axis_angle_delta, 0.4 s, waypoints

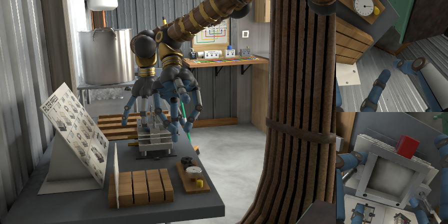R 616 -76 109, -3 3 -100, 67 74 0, 124, tips 0 -75 179, 116 0 177, 0 69 179, -116 0 177. L 700 297 199, 21 58 -79, -94 35 0, 14, tips 0 16 179, 146 0 158, 0 -17 179, -144 0 160. Base. Camera 1141 1104 484, -43 -86 -25, -89 46 -4

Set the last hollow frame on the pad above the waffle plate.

right position: 0.0 0.0 0.0; rotation: -0.69 0.43 -0.58 0.1; gripper: 13.3; thumb: 0.0 -0.7 0.1; index: 0.2 0.0 -0.1; middle: 0.0 0.6 0.0; ring: -0.3 0.0 -0.1
left position: 0.0 0.0 0.0; gripper: 1.4; thumb: 0.0 0.0 -0.1; index: 0.0 0.0 0.0; middle: 0.0 0.1 -0.1; ring: -0.3 0.0 -0.3
base: 0.0 0.0 0.0
